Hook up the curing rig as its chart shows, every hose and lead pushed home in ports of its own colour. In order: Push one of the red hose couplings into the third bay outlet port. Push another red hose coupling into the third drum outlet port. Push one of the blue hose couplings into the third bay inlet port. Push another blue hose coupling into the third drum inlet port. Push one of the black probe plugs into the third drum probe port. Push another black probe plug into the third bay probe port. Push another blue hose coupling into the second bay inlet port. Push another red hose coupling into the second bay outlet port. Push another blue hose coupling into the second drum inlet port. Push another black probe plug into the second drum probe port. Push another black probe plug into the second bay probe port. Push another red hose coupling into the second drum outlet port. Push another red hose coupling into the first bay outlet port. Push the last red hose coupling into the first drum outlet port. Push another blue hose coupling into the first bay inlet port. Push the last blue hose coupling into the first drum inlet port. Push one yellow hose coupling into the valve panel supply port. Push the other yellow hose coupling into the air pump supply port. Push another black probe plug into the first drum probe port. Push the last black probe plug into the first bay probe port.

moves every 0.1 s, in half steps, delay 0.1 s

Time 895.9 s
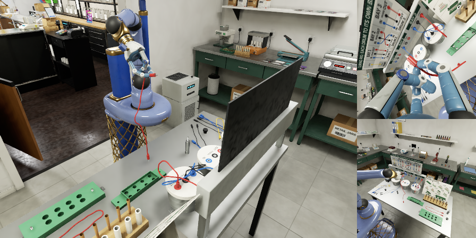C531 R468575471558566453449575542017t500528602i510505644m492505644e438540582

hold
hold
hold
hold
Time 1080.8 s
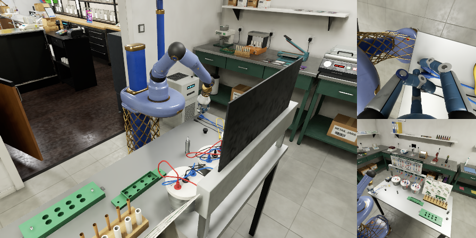C531 R541689596487597521550524417025t500528602i514508647m485508646e499573551

R500516500e505522484
R500508500
Ri502501501m500501501
R500506500i503503501m499502501
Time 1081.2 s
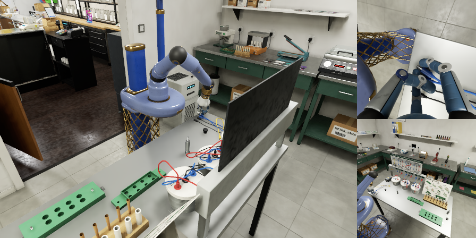C531 R541691596487597521550524417024t500528602i514507646m485508646e499576549

Ri504504502m499503502
Ri505506503m498505503
Ri506507504
Ri492498500m509498500
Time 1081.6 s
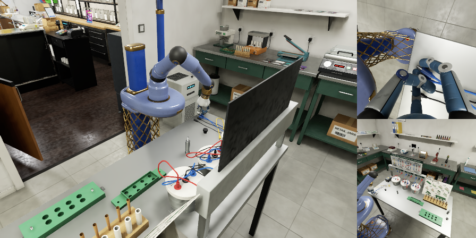C531 R541691596487597520550524417024t500528602i514508646m486508646e499576549

Ri485493492m515493492
Ri486494492m513494492
Ri493498496m506498496
Ri494501498m507500497
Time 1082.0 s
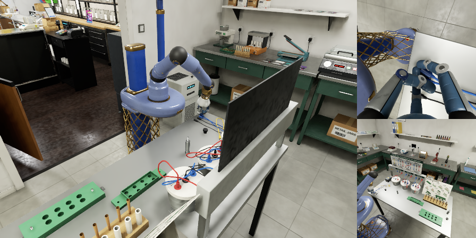C531 R541692596487597521550524417014t500528602i508503643m492503644e500576549

Rm509500497
Rt500500498m509499496
hold
hold
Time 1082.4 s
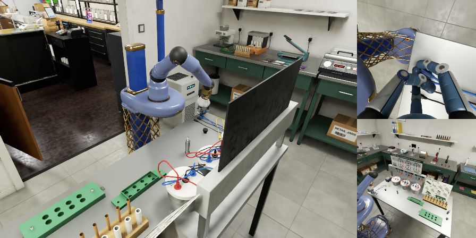C531 R541692596487597521550524417015t500528602i509504644m492503644e500576549

hold
R500498500
R500494500
R506492503
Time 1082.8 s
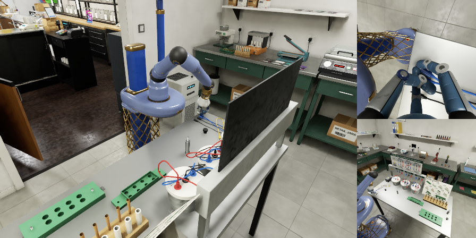C531 R541691596487597521550524417015t500528600i509504644m492504644e499576549

R515494508
R523496510
R527498513
R524500512e517514498
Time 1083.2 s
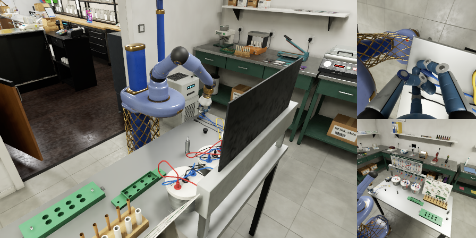C531 R545690598487597521550524417015t500528600i509504644m492503644e503577550

R518502509e512516494
R509500504e503510494
R504500503501500497500
hold
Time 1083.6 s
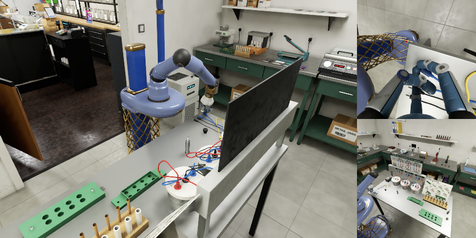C531 R548691599487597521550524417015t500528600i509504644m492503644e504579549

hold
hold
R500498500t500500502i507504499m493504499
hold
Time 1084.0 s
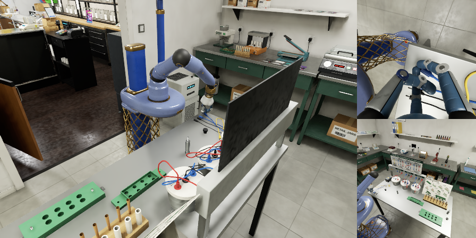C531 R548691599488597521550524417016t500528601i510505644m492504643e504579549

Ri507504499m493504499
Rt500500498i506504501m493504502
Ri502502502m497502503
Ri499500503m499501503
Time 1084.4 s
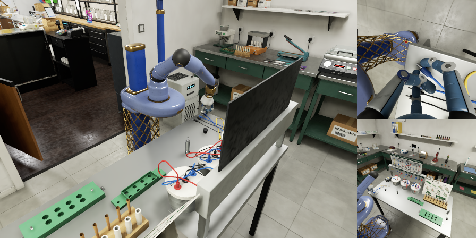C531 R548691599488597521550524417028t500528601i517509644m484508643e504579549

Rm501500502
Rm502500501
Rt500500501
Ri499500500
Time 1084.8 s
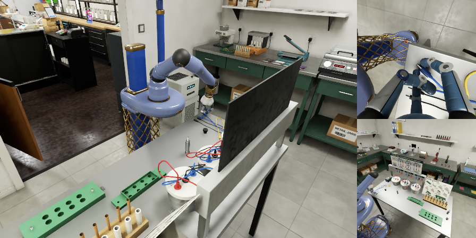C531 R548691599488597521550524417027t500528600i516509646m485509646e504579549

Rt500500502
hold
R500496500
R501480497
